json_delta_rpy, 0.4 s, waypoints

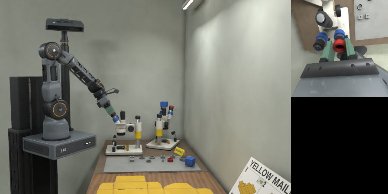R 192 308 1069, 39 33 -86, 65 -76 0, 32. Base. Camera 1295 -915 1306, -56 82 -9, 82 57 1

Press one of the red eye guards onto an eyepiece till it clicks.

{"arm": {"position": {"x": 7.4, "y": 5.8, "z": -15.5}, "rotation": {"roll": -0.2, "pitch": 0.2, "yaw": 0.0}, "grip": 0.00}, "base": {"forward": -0.1, "left": 0.0, "turn_left": 0.0}}
